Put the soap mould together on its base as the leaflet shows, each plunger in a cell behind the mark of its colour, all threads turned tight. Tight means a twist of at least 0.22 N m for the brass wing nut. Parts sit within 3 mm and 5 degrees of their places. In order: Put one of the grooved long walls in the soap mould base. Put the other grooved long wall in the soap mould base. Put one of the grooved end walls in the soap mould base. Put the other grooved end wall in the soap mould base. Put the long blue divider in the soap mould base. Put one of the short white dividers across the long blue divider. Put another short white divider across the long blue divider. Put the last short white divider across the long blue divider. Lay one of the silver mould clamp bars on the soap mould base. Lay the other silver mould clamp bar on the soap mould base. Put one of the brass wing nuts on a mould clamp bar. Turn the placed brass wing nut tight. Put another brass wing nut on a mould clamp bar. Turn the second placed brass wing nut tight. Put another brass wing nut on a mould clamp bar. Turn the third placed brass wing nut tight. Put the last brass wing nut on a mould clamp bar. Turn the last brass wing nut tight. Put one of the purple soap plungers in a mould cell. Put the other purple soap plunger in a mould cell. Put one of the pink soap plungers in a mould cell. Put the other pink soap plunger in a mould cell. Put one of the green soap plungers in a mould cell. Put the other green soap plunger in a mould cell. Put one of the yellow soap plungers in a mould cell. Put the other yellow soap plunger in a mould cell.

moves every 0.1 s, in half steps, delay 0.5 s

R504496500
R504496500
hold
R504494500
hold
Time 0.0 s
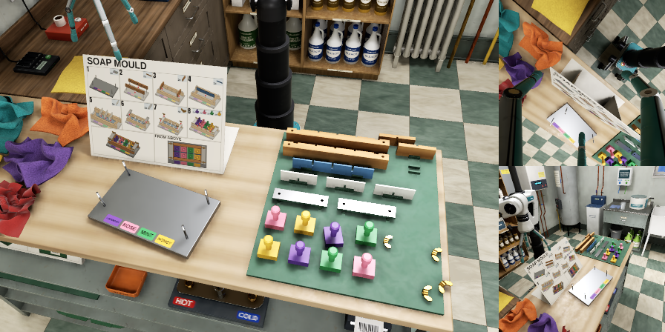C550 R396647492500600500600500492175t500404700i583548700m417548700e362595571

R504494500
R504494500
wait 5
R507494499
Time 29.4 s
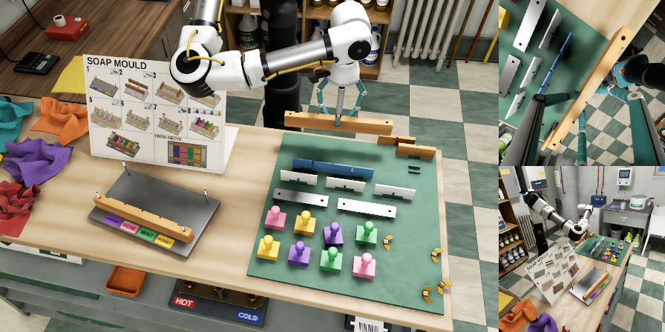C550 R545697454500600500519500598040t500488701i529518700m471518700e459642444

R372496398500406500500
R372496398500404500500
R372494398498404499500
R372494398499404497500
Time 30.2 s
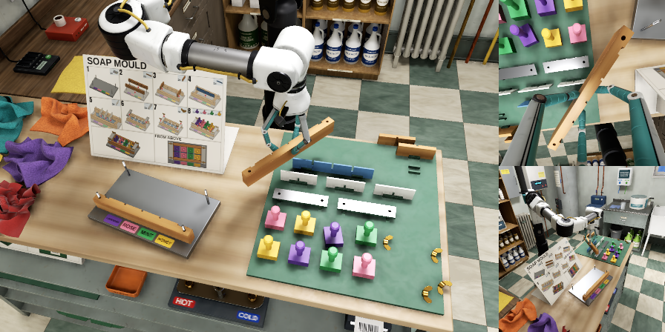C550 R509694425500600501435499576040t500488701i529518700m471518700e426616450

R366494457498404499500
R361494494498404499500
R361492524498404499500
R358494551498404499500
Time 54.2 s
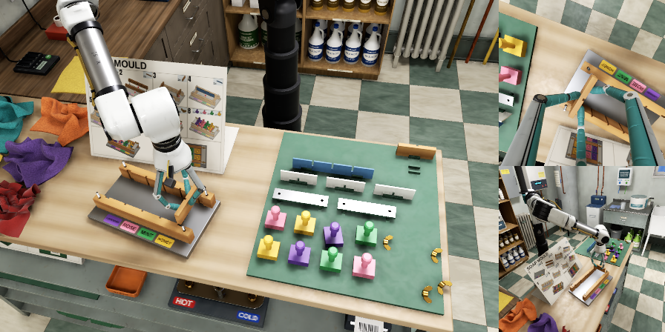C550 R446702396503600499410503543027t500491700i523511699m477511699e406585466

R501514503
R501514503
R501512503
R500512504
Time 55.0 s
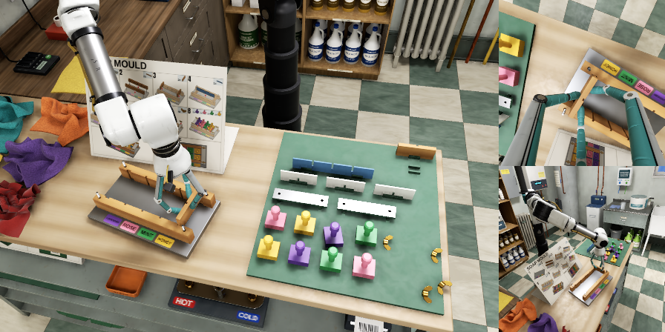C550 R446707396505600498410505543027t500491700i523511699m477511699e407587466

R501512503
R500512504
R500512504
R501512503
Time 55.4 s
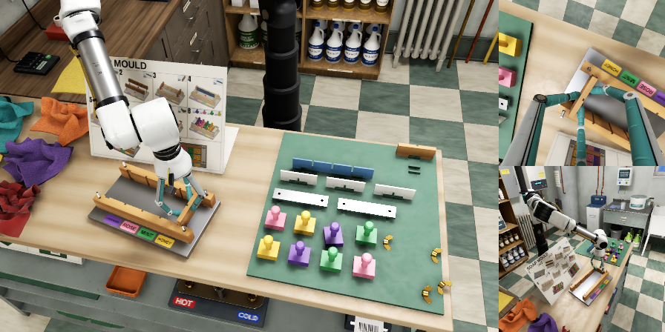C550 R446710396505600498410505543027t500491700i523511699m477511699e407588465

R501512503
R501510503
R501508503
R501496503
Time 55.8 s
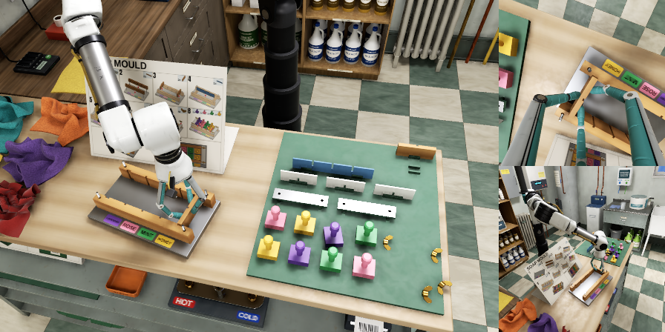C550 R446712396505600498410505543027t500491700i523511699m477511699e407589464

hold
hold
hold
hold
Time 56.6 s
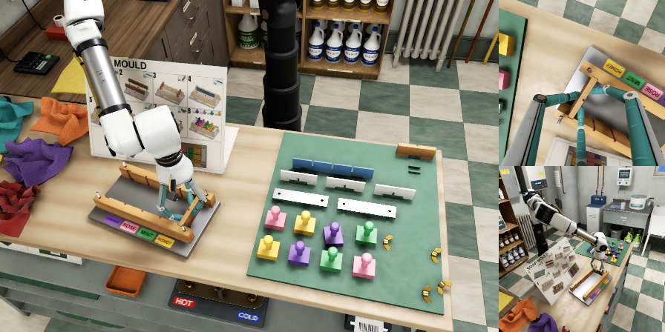C550 R446714396505600498410505543027t500491700i523511699m477511699e408591464

Rt500492500i505504500m495504500
Rt500493501i501502500m499502500
Ri499501500m501501500
Rt500499501i498500500m502500500
Rt500500501
hold
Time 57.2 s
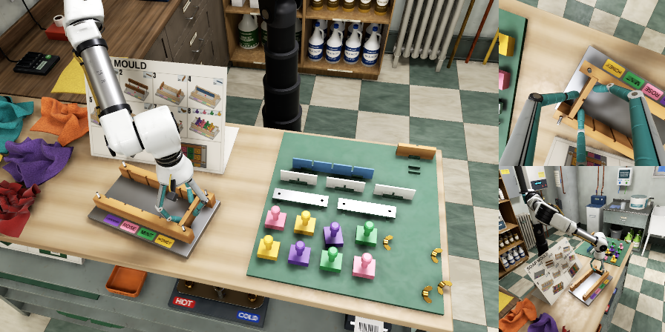C550 R446714396505600498410505543042t500487698i531516699m469516699e408591464

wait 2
R500490504
R500482504
R500466504
R503450503
R510436507500502500500
R526430511500506500500
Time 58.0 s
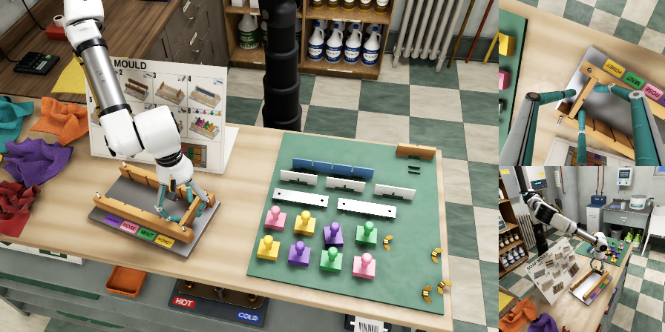C550 R446714396505600498410505543048t500480700i531518699m469518699e408591464

R549436517500512500500
R575448524502518501500
R604464532502526501500
R628478541502532501500
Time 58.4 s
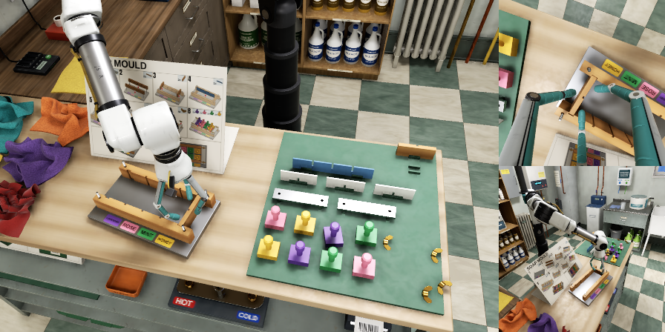C550 R446711396505600498410505543048t500480700i531518699m469518699e407588465

R646488546502538501500
R654494547502540501500
R656496548502540501500
R658496549502540501500
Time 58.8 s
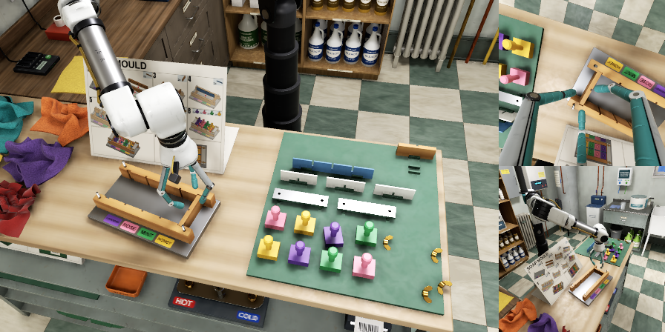C550 R452701398505600498412505548048t500480700i531518699m469518699e406584466

R658496549502540501500
R658496547502542501500
R658496547502542501500e590602448
R658496547502542501500
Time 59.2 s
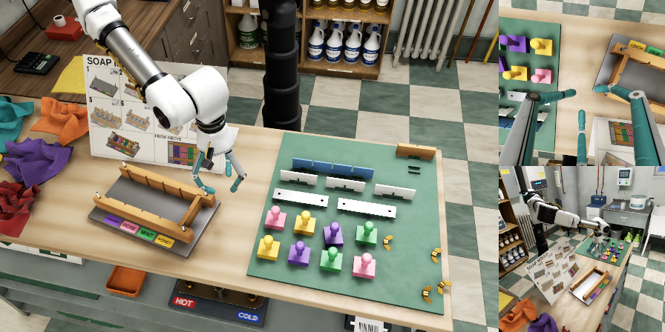C550 R473699404504600498423504564048t500480700i531518699m469518699e409592462

R659496550502540501500
R659496550502540501500
R659496550500540500500
R658496549499542502500
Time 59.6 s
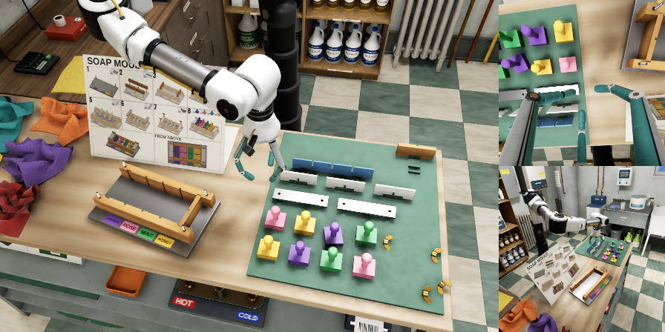C550 R498699412503600499439503579048t500480700i531518699m469518699e419609454

R657496551499542502500
R657496551501542503500
R657496551500540500500
R658496549500540500500
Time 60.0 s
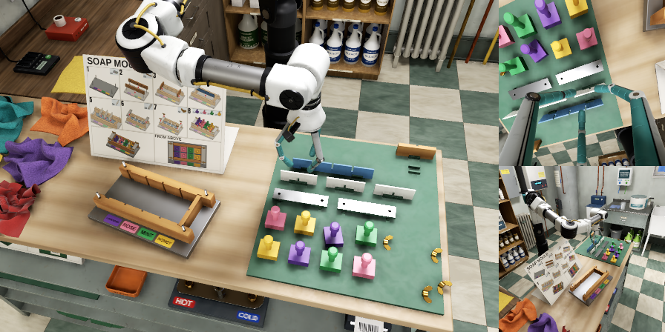C550 R523699419502600500458501591048t500480700i531518699m469518699e437625446

R658496549500540500500
R657496551500540500500
R653498549500540500500
R645502548500538500500
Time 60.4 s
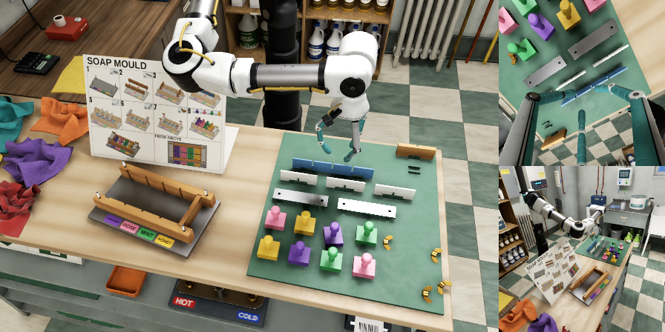C550 R548699426501600500480501598048t500480700i531518699m469518699e460635441

R626512542500532500500
R603524534498526499500
R572532525498518499500
R545536517498512499500
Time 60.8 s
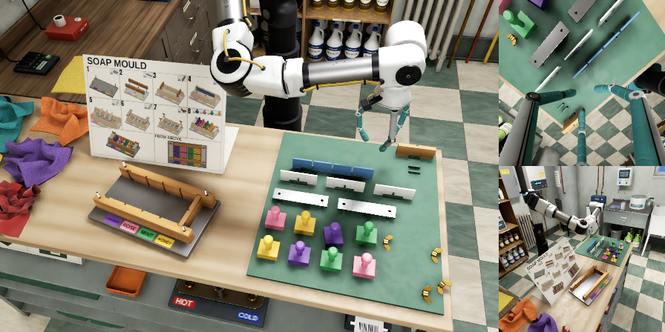C550 R573699433501600500502500600048t500480700i531518699m469518699e485640441

R522532510
R508526506
R503514503
hold
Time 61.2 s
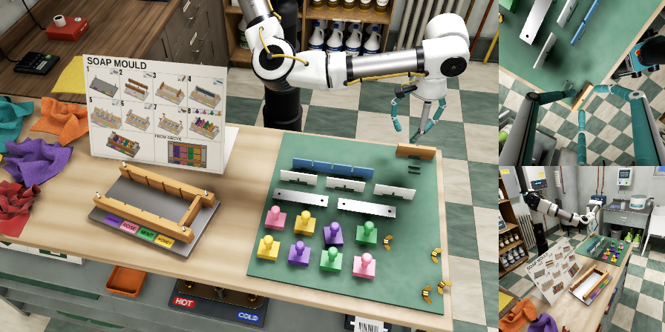C550 R594700439500600501521499598048t500480700i531518699m469518699e506641445

R501500503
hold
hold
R501504503
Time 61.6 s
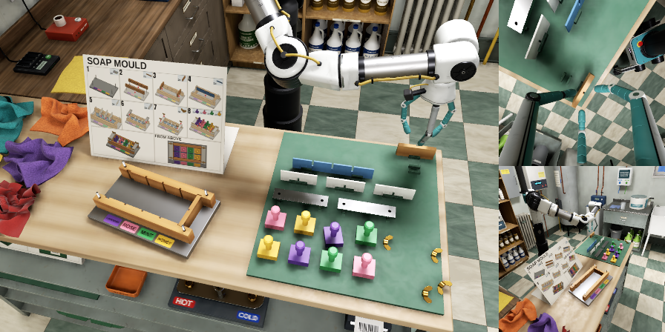C550 R600706441500600500526500597048t500480700i531518699m469518699e511643448

R500512504
R500524504
R500534504
R500540504500498500500
R500540504
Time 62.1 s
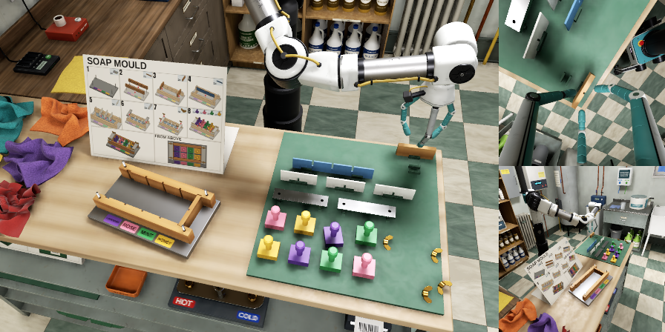C550 R600707441500600500526500597048t500480700i531518699m469518699e511643448

R500532504
R500522504
hold
hold
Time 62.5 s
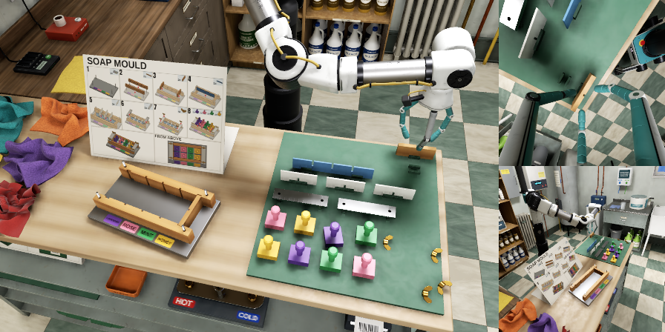C550 R600711441500600500526500597048t500480700i531518699m469518699e511644449

hold
hold
Rt500506501i492496500m508496500
Rt500509499
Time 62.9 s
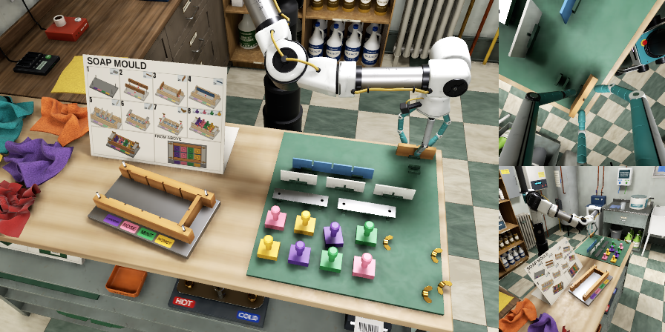C550 R600716441500600500525500597048t500480700i531518699m469518699e511646450

Rt500510498
Rt500511497m502499500
Rt500509498
Rt500509498i499499500m500499500
Rt500509498i499496500m500497500
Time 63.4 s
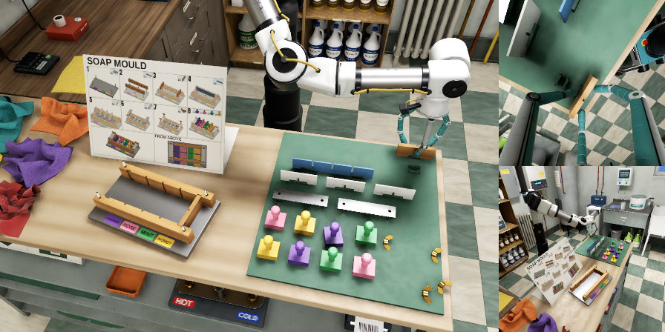C550 R600717441500600500525500597044t500482700i529517699m471517699e511647450

Rt500509498i499494500m501494500
Rt500509498i498491500m501492500
Ri498489499m502490499
Ri498488498m502488498
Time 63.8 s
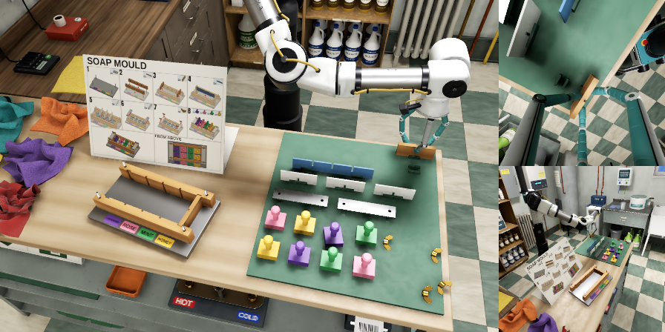C550 R600717441500600500525500597029t500493698i523515699m477515700e511647450

hold
hold
R501492503
R501484503
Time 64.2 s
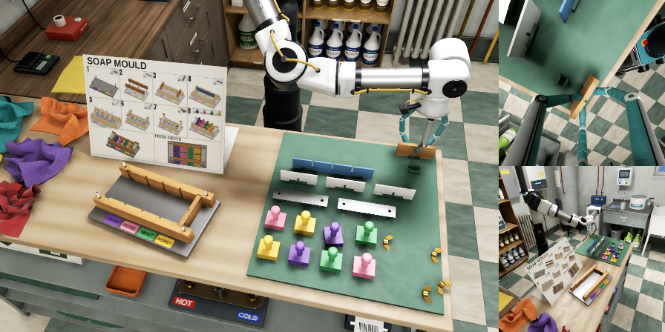C550 R600717441500600500525500597028t500495699i523515700m477515700e511647450

R501468503
R501452503
R501434503
R498422504
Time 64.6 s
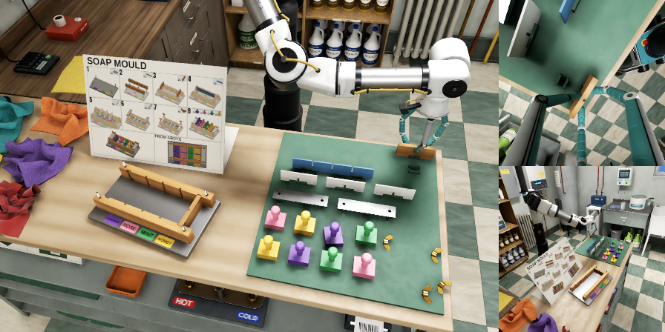C550 R600717441500600500525500597027t500492700i523512700m477512700e511647450

R490416502500502500500
R480416500500506500500
R458428497500510500500
R433444495499516502500e440474467
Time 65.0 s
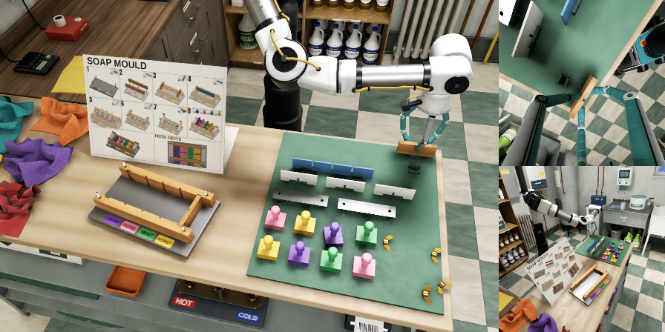C550 R600713441500600500525500597027t500492700i523512700m477512700e511645449

R399462491499524502500e404466456
R373476491502532501500e376472459
R352488490502536501500
R341494490502540501500
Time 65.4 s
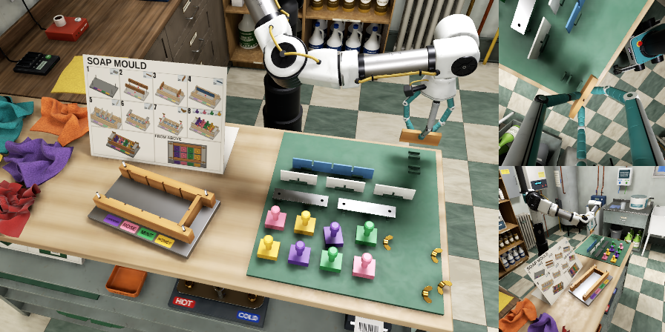C550 R599701441501600500526500596027t500492700i523512700m477512700e510641447

R337496488502540501500
R335498487501540503500
R335498487501540503500
R335498487501540503500
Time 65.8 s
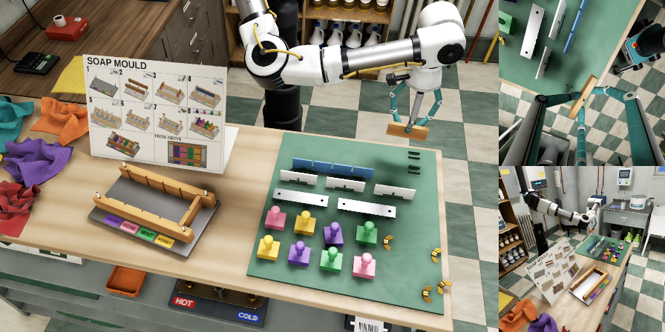C550 R586694439501600499537501593027t500492700i523512700m477512700e498637441

R335498487502540501500
R335496487502540501500
R335496487502540501500
R335496487501540503500
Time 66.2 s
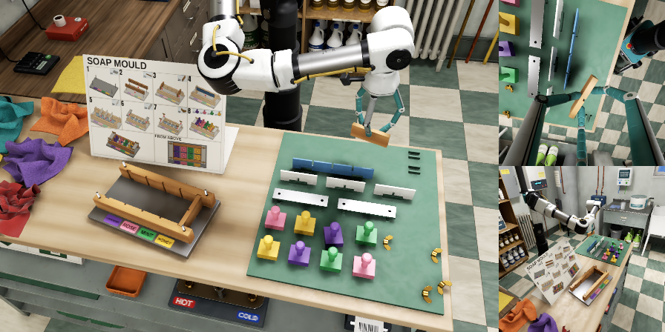C550 R561693437501600500556500583027t500492700i523512700m477512700e472636439

R335496487501540503500
R338496486499540502500
R338494486500542500500
R338494486500542500500
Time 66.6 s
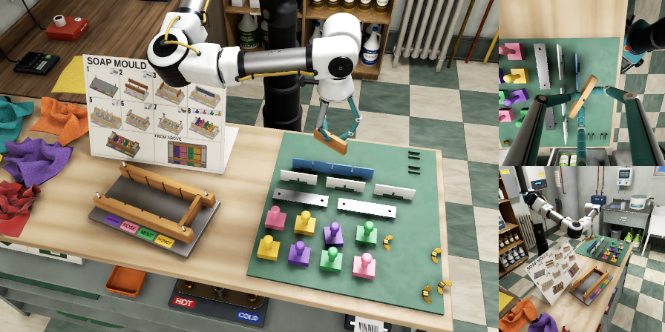C550 R534694435501600500573499568027t500492700i523512700m477512700e446629443

R336494485500540500500
R336496485500540500500
R336496485500540500500
R336496485500542500500
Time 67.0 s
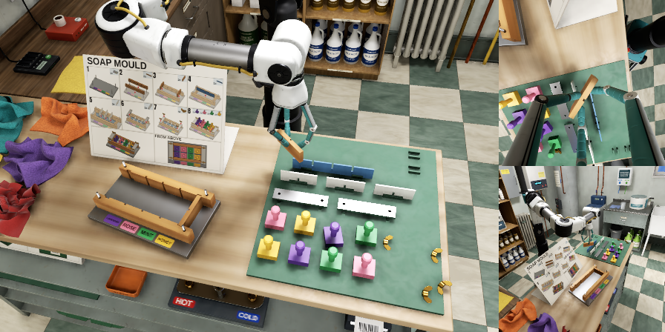C550 R508694432500600500587500550027t500492700i523512700m477512700e422613452

R334494485500542500500
R334496485500542500500e481424568
R333496484499540502500e478446565
R334496486499540502500e478466560
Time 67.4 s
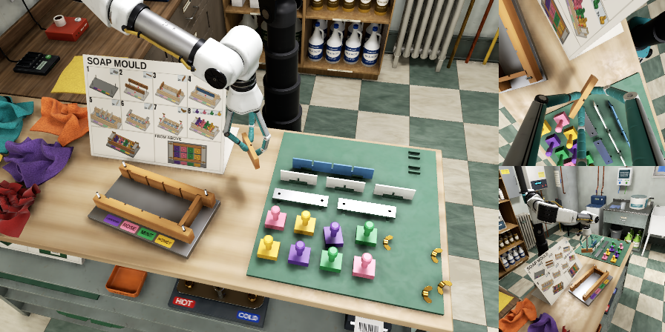C550 R482694430500600500595500530027t500492700i523512700m477512700e408585464

R334496486499540502500
R335498487499540502500
R336498485499540502500
R338498486499540502500
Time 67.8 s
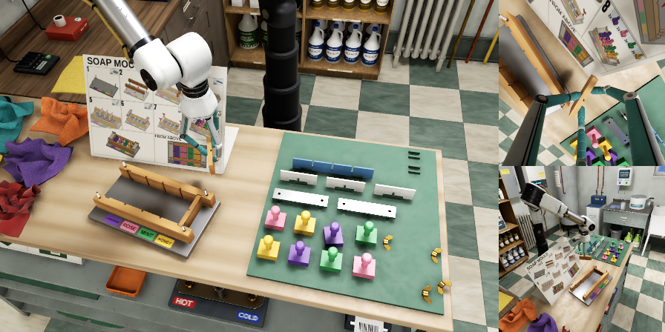C550 R456694427501600500600499507027t500492700i523512700m477512700e404566476

R351504487497538501500
R367512490497534501500e479536513
R397522492497526501500e481542503
R425528496500518500500e486544492
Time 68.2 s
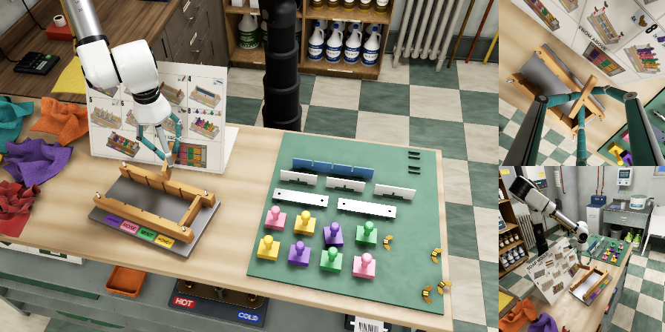C550 R429694424500600500599500485027t500492700i523512700m477512700e401561485

R458530497
R480528500499506502500
R496520500
R499514502
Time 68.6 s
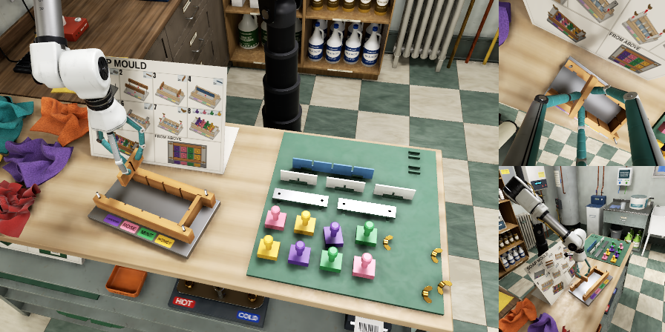C550 R405694422500600500594500465027t500492700i523512700m477512700e399561490

R501508503
R501504503500500500500
hold
R504498502
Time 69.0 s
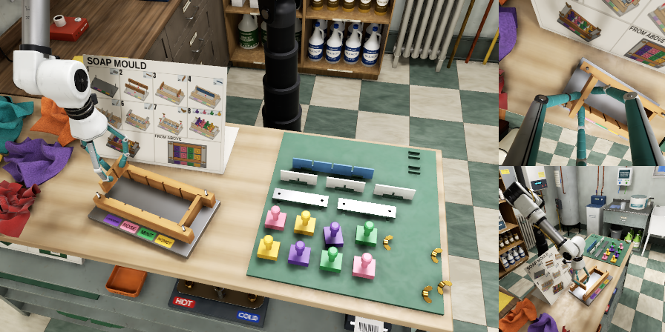C550 R395699421500600500590500457027t500492700i523512700m477512700e397566490

hold
hold
hold
hold
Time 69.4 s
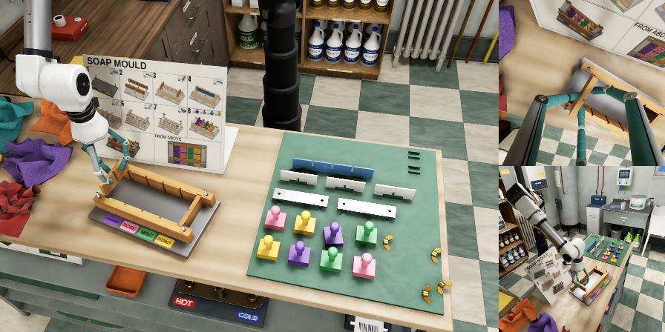C550 R394702421500600500590500457027t500492700i523512700m477512700e397567489

R504496502
hold
hold
R504498502
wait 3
R502502501501498503500
R502506501503498503500
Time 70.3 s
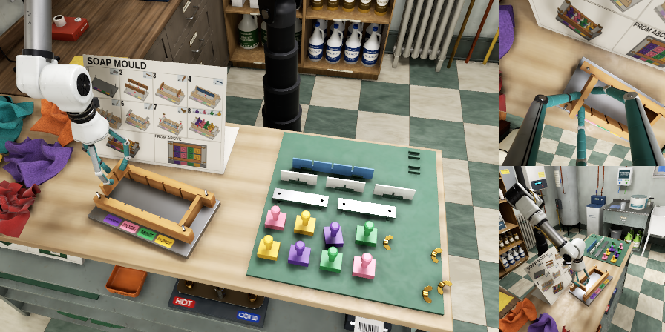C550 R395702421500600500590500457027t500492700i523512700m477512700e397567489

R502508501
R502510501
R502510501
R503512503
R503512503
R503512503
R504512502
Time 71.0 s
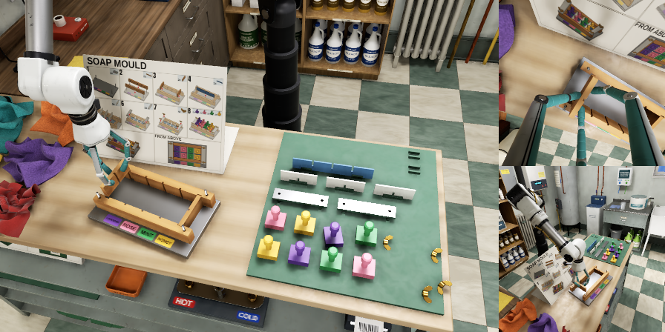C550 R395703421499600501591501458027t500492700i523512700m477512700e397568487

R504512502
R502512501
R501512503
R501512503
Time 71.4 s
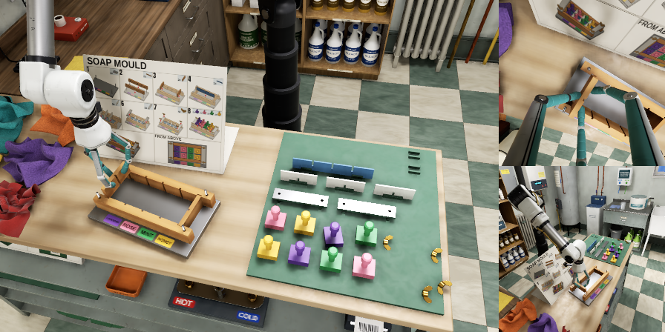C550 R395705421499600501591502458027t500492700i523512700m477512700e398569486

R503512503
R504512502
R502512501
R502512501
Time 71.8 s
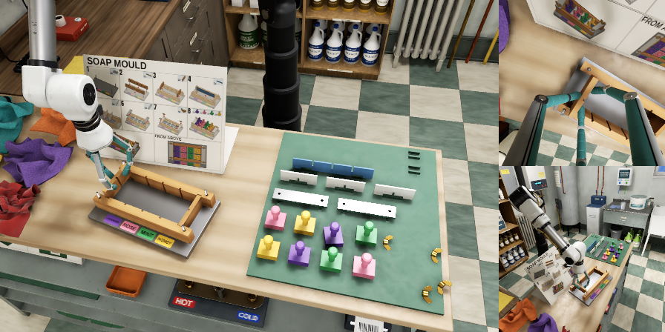C550 R395707421499600501591502458027t500492700i523512700m477512700e398570485

R501512503
R503512503
R503512503
R504512502
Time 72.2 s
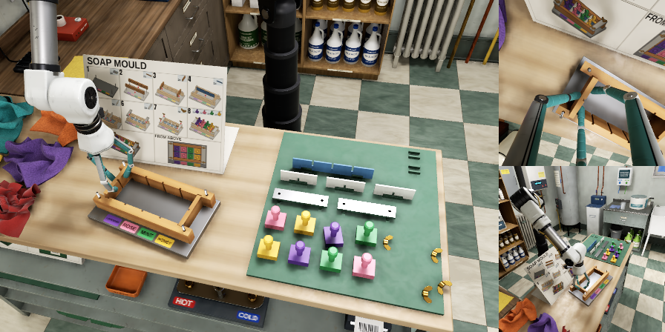C550 R395710421499600501591502458027t500492700i523512700m477512700e398572484

R502512501
R502510501
R501508503
R503496503
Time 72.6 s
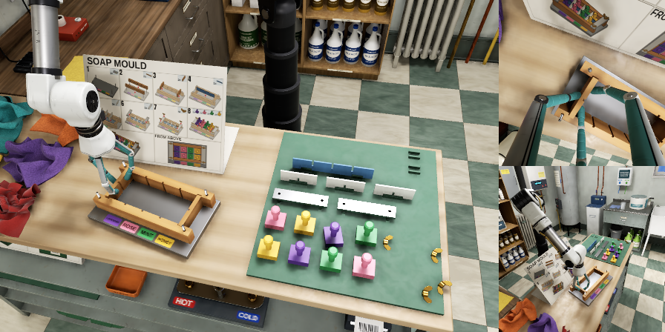C550 R395712421499600501591502458027t500492700i523512700m477512700e398573483

hold
hold
hold
hold
